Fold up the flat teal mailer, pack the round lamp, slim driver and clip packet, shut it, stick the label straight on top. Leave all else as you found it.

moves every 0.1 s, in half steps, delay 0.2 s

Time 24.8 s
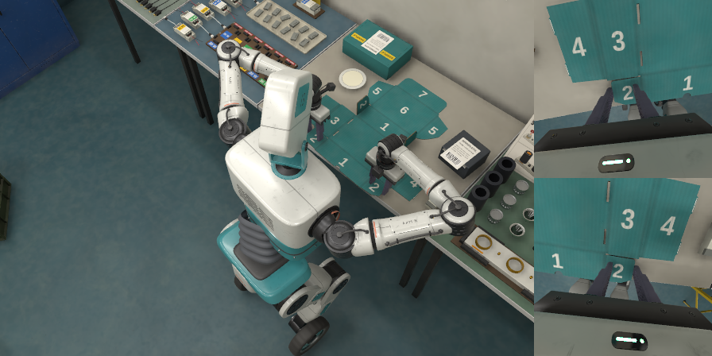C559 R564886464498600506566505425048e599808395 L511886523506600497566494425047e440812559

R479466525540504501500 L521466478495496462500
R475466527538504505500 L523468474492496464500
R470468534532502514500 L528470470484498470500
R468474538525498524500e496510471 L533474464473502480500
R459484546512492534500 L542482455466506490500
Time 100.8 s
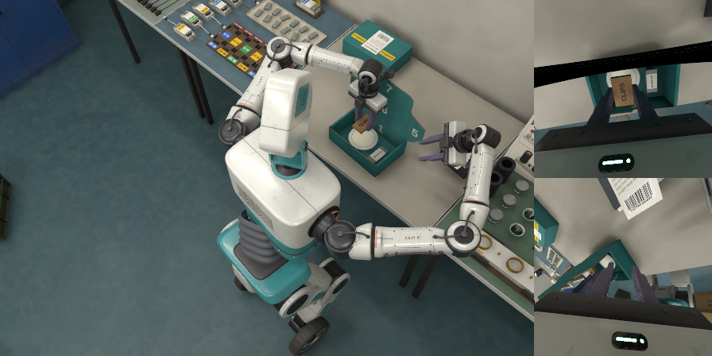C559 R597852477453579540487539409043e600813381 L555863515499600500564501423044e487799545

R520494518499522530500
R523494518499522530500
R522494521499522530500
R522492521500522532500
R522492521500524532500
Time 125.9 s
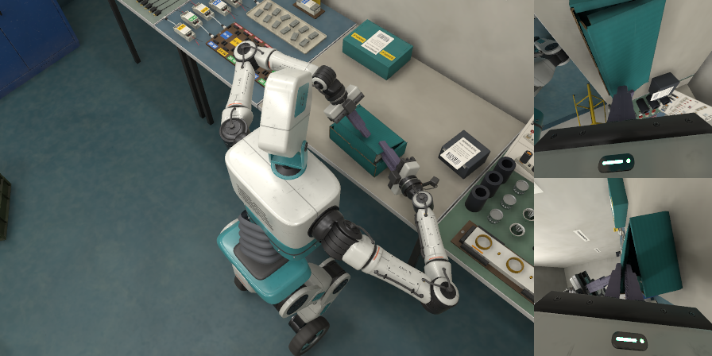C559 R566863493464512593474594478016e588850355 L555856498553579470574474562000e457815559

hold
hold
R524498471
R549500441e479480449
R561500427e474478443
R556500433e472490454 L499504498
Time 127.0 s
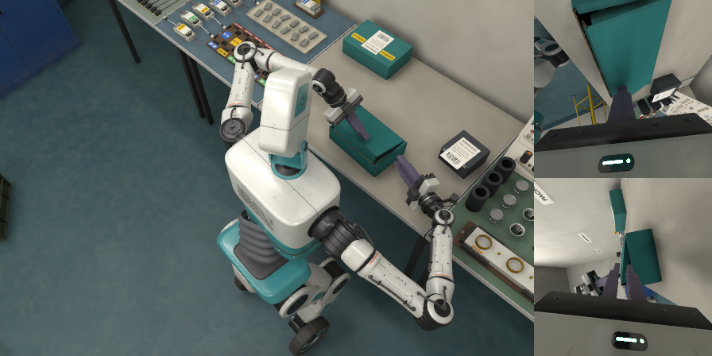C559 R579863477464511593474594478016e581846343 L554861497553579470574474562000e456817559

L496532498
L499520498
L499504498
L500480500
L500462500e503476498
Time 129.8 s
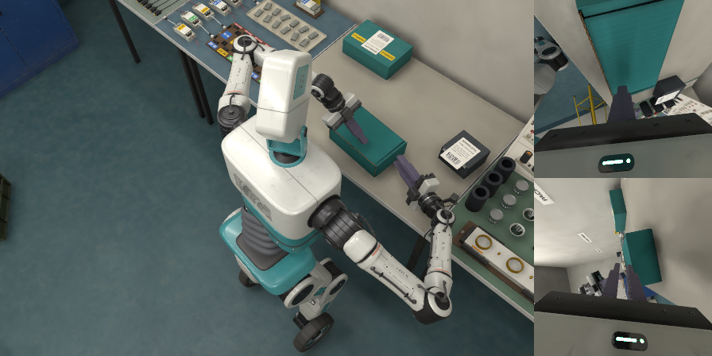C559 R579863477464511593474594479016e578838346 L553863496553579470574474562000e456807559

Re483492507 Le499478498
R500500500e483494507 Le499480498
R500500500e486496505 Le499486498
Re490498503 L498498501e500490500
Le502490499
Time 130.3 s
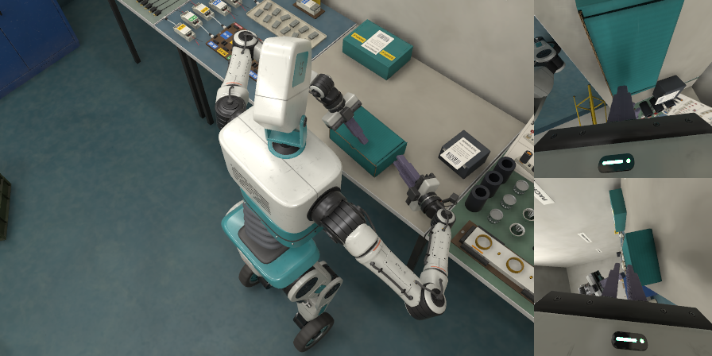C559 R579863477464511593474594479016e575836348 L553863496553579470574474562000e456803559

R500498500 L500498500
hold
hold
hold
R533494491495512493500e492492486 L508490514506498513500
R567488484491524484500e486486473 L515482528513498525500
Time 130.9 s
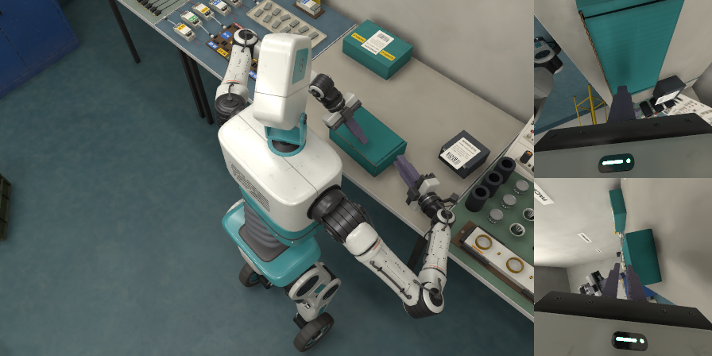C559 R579863477464511593474594478016e574836348 L553863496553579470574474562000e456801559

R579488480489528481500e486482470 L520476532516496530500
R579488480492528481500e490484475 L519478533516496533500
R579486480492528481500e492484479 L517478534516496533500
R579490483490528483500e499480481 L519476533516496530500
R577496484490528483500e510470486 L519476533516496530500
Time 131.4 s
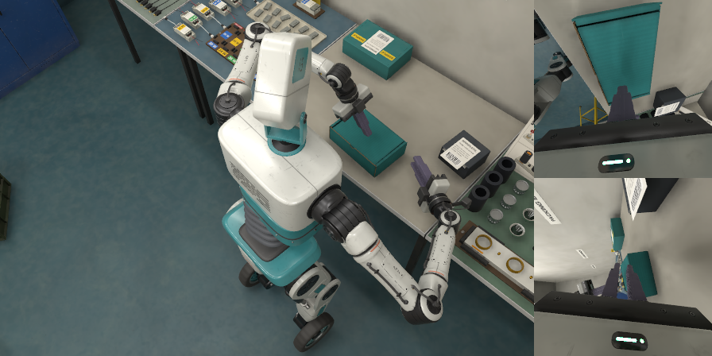C559 R597860473487522597482595476016e571832341 L557858504533593481577485562000e473790555

R576508486492528481500e515468490 L517478534516496530500
R568518489493526483500 L518480532516496530500
R557526491492524486500 L514482527516496526500
R538520495493516490500 L510486517512498516500
R518508497497508495500 L504494509505500507500
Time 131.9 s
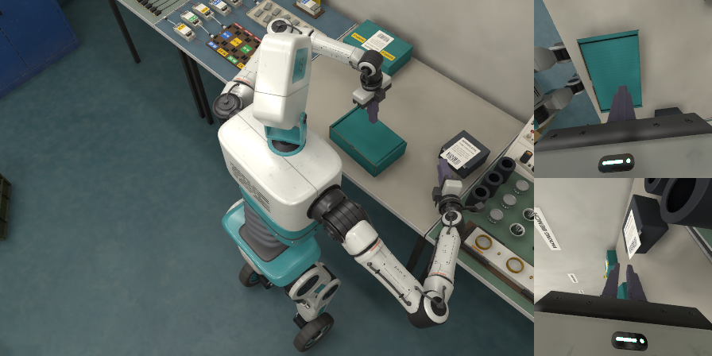C559 R616862469516530594491595471016e574825340 L562852512506600496578498563000e491782545

L501498504501500502500
hold
hold
R500502500500500500514
hold
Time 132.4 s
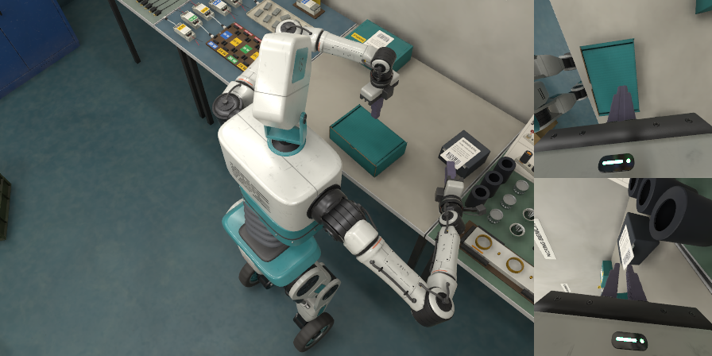C559 R620864468522531592493595470016e576823340 L563851514500600500577500563000e494781543

R500500500
hold
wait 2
R501502502
R506514513
R511526526502500499500
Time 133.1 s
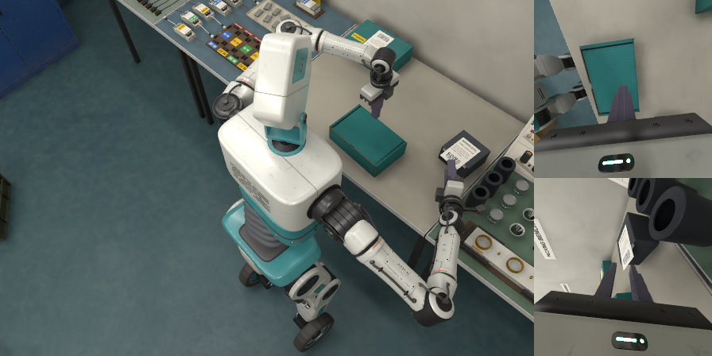C559 R620864468522531592493595470030e576823340 L563851514500600500577500563000e494781543

R509524530
R507514527
R507508524
R506508523
R505506514
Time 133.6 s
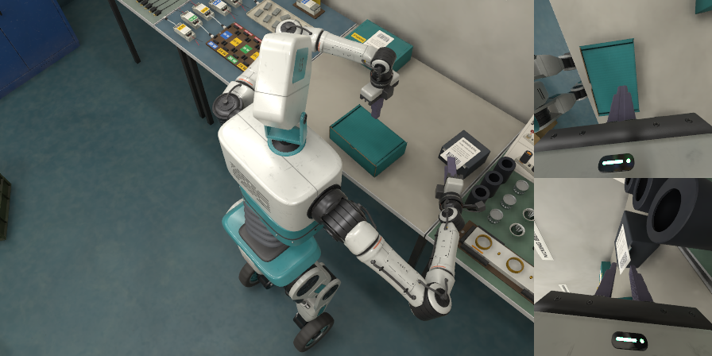C559 R622868474522530593493595470030e577829346 L563851514500600500577500564000e494781543

R501502504
hold
hold
R500500500500500500470
hold
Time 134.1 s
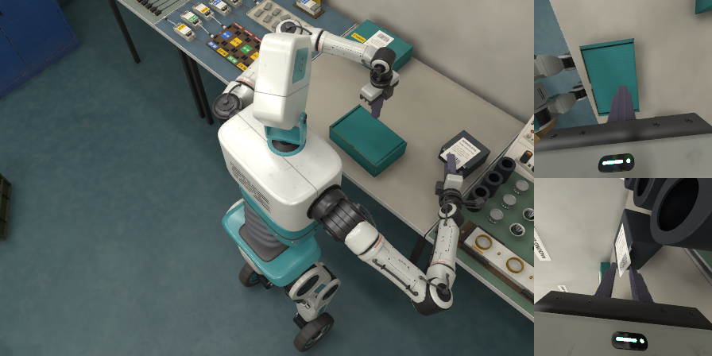C559 R623869478522531593493595470030e578830349 L563851514500600500577500564000e494781543

hold
hold
hold
hold
hold
hold
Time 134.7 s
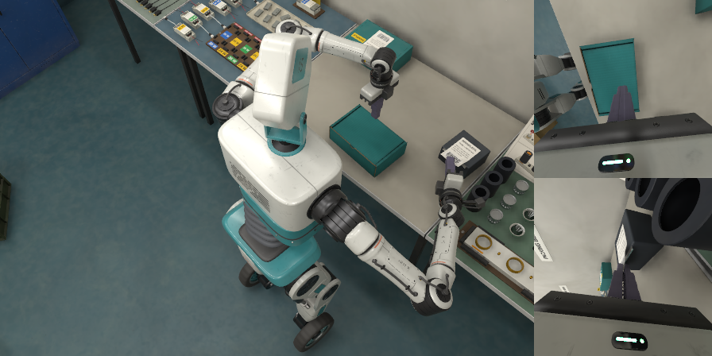C559 R623869478522529593492596472003e578831349 L563851514500600500577500563000e494781543

R498496497 L500500500
R495482496
R490474500
R488464504499498498500
R485462506e529442499
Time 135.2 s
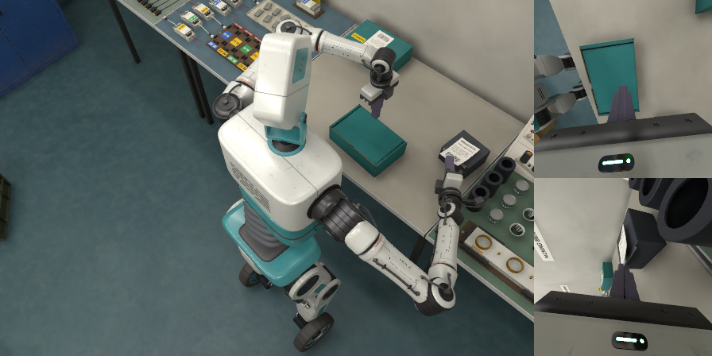C559 R622865478522530593493595471000e581824348 L563851514500600500577500564000e494781543

R474468509502498499500e531432505
R467476509503498500500e526442509
R465486505503500500500e517458507
R461484508e511472505
R446488511504500499500e506488505
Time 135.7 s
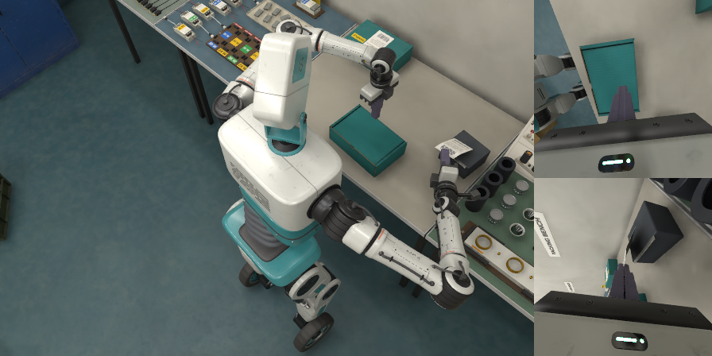C559 R615857480522528594494596473000e587809348 L563851514500600500577500564000e494781543

R422492514506498498500e506496508
R402498518506498498500
R396498520506498498500
R393498519507498500500
R395500518507498500500
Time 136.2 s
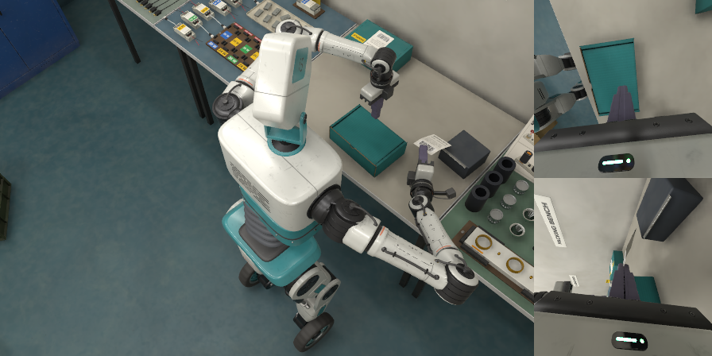C559 R596855483521523595495597477000e589808350 L563851514500600500577500563000e494781543

R396500520507498500500
R397500521508498497500
R399500527508498497500
R404506541507498500500
R413512554507498500500e490568593
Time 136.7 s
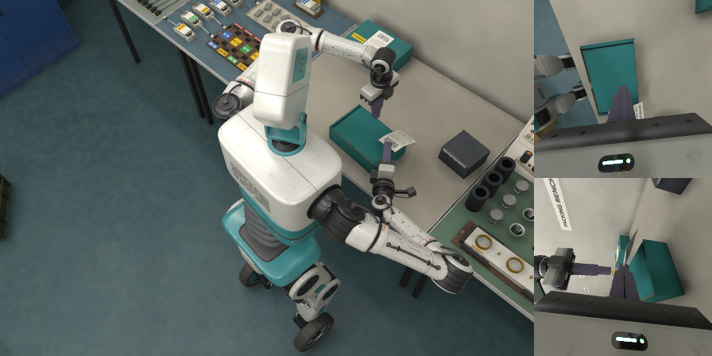C559 R568855488521516596497599484000e591818360 L563851514500600500577500564000e494781543

R428516561506498498500e487556600
R448516554506500498500e487540585
R470510534
R488504514
hold
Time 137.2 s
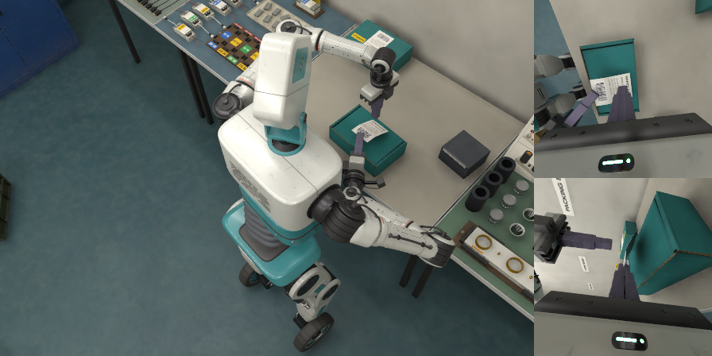C559 R549859502520510597498599490000e588835384 L563851514500600500577500564000e494781543

R500500500500498500500
hold
hold
R502506499503500500500 L504528502
R502514499504500499500 L507556503500502500500
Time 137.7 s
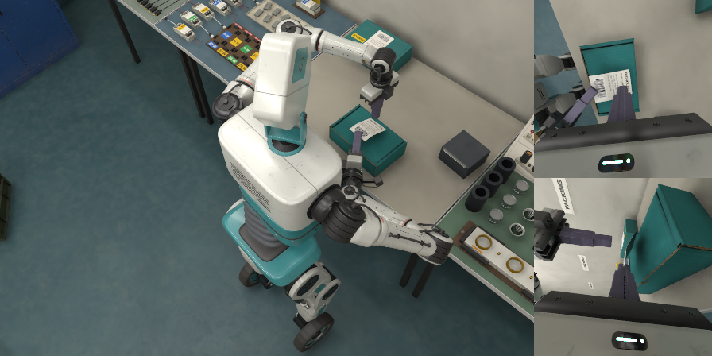C559 R548859503520510598498599490000e587836386 L563851514500600500577500563000e494781543

R502520499504500499500 L508566504
R500518500506500498500 L508560504
R500516500506500498500 L504550502
R499516498504500499500 L500540500
R499510498503500500500 L500530500
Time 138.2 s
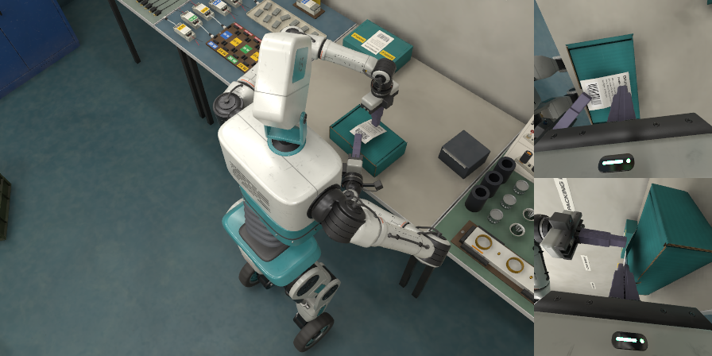C559 R548863503520506598499600495000e586838385 L565865515500600500578500563000e495787543

L500520500
L500510500
hold
L500510500501500502500
hold
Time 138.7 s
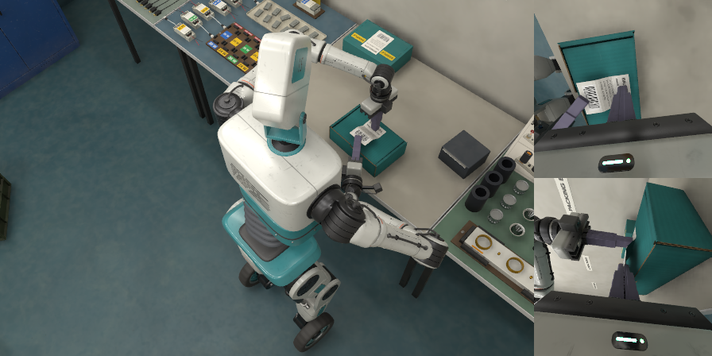C559 R548865503520504598499600496000e585839385 L565870515500600500578500563000e496791543

hold
R500498500499500498513
hold
hold
R501502502500500500500
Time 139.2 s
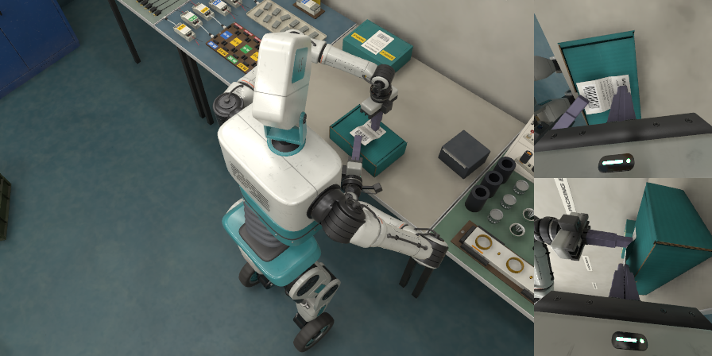C559 R549864503520504598499600496002e585839385 L565870515500600500578500563000e496791543

hold
hold
hold
R494498495497496500500
R486494488497494500500
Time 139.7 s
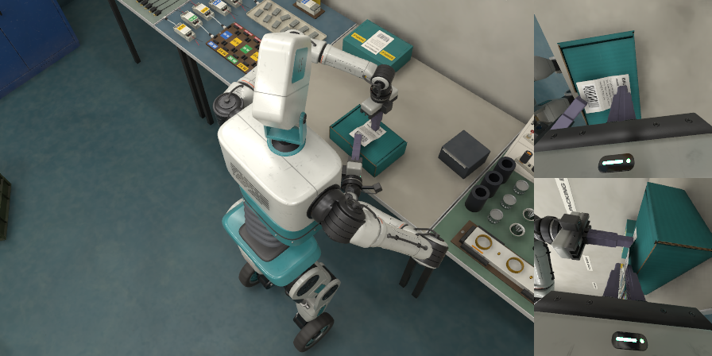C559 R548864503520504598499600497013e585839385 L565870515500600500578500563000e496791543

R478494476496490501500
R476492463494484499500
R504486450492478499500
R538476443490474500500 L499506498
R556470441490470500500 L496492498
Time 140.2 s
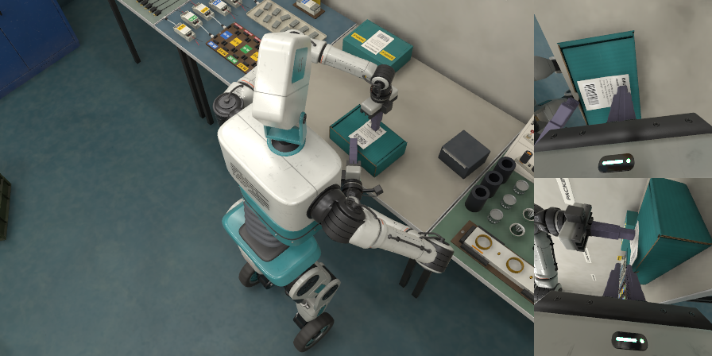C559 R545862495508509599501600491013e589832376 L565870515500600500578500563000e496791543

R557470442490470500500 L491476494
R550476452490476500500 L482476486
R538484463492482499500e489444446 L472490478
R535488470494484499500e495448469 L468500476
R536488472494484502500e501442480 L474504481
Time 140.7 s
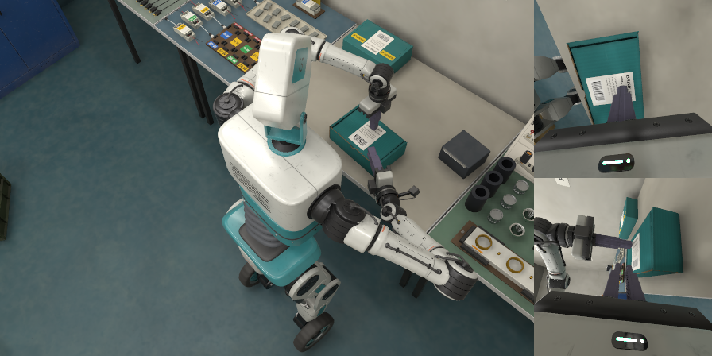C559 R557855482486517598504599483013e590812354 L562866512500600500578500563000e495789544

R534486471493484500500 L486510488
R532484470493484500500 L495516496
R532482470494484502500e496450488 L499520498
R524490478496488501500e496472491 L499516498
R507498490 L499512498
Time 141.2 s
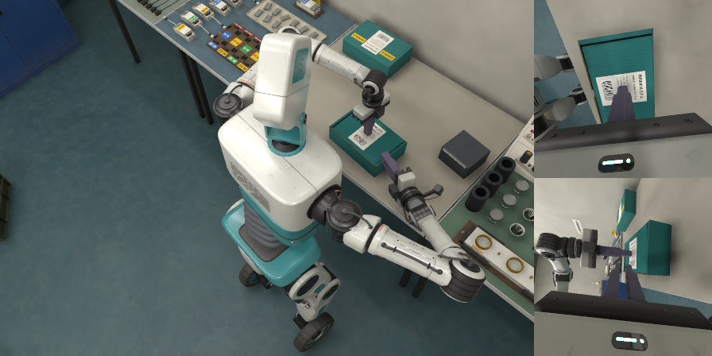C559 R568851473471523593507597478013e589793347 L557869509500600500578500563000e493790545

L500510500
R498500501 L500508500
L496496498
L494478495
L477474482
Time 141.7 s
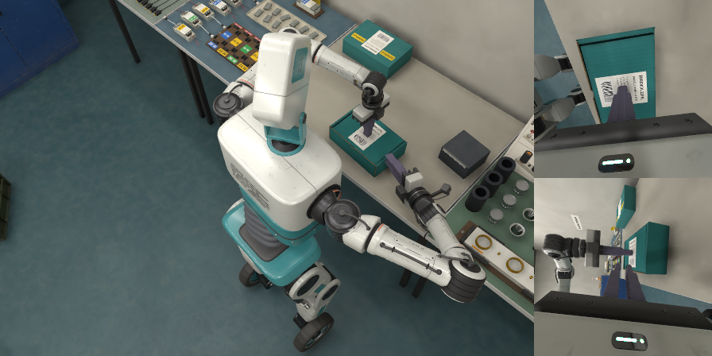C559 R569851471469524592508597477013e589792347 L557870509500600500578500563000e493790545

L458486466
R500500500 L462508471
L480524485
L494526495
L500518500
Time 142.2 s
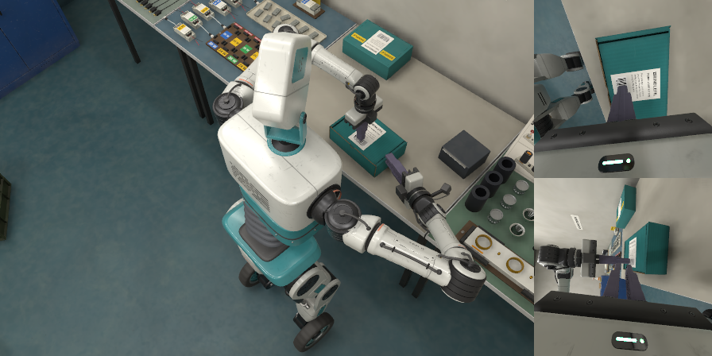C559 R569850471469524592508597477013e589792347 L550868503500600500578500563000e490788547

L500510500
hold
hold
R501500502500500500537 L500484500498500501540
L498458504500500500540
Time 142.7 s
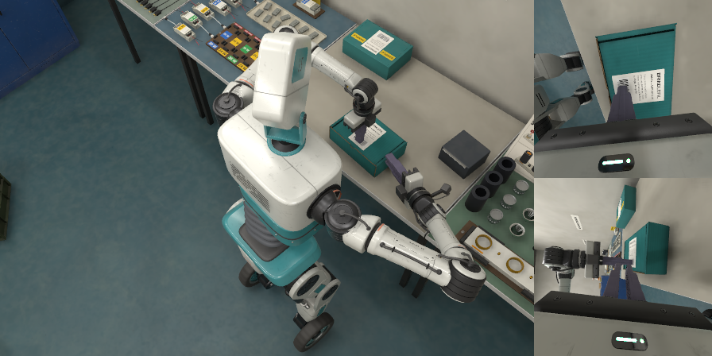C559 R569851471469524592508597477013e589792347 L550870503500600500578500563000e490790547

L488440514500500500540
R499500498 L474438526500500500540
L462440539500500500540
L455444547500502500529
L455446547
